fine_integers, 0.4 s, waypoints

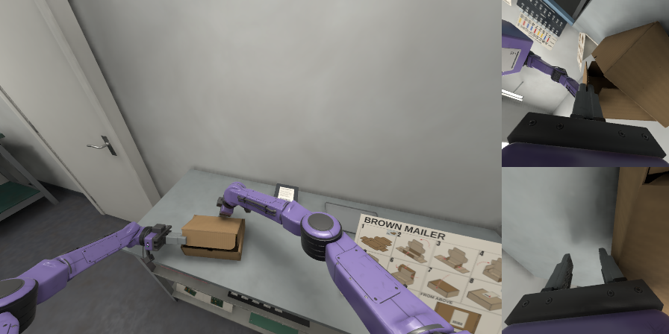R 664 79 57, 32 35 -88, -95 18 -27, 50. L 497 208 120, -19 -98 0, 87 -16 -46, 2. Base. Camera 136 -8 713, 80 -8 -60, -10 -100 0
66388,7918,5744,-17470,19920,788,4997,49677,20812,12020,11215,14995,-16754,186,0,0,0

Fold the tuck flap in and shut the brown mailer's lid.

66388,7897,5743,-17470,19922,792,5011,49287,20858,12497,10380,16076,-17684,0,4,-1,-3
